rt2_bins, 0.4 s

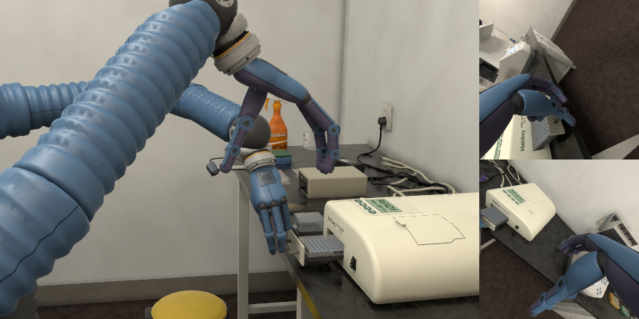R 669 -405 282, 0 0 -100, 100 0 0, 116, tips 15 -27 139, 23 111 142, 6 111 142, -11 111 137. L 734 -98 39, 20 0 -98, -4 100 -1, 32, tips 15 -18 145, 23 -65 141, 7 -66 141, -8 -32 69. Camera 507 -1164 473, 14 96 -23, 99 -15 0

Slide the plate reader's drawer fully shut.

0 128 128 128 128 128 128 0 128 128 128 128 128 128 128 128 128 128 128 128 174 130 128 128 128 128 164 128 128 128 128 128 128 127 126 128 128 128 128
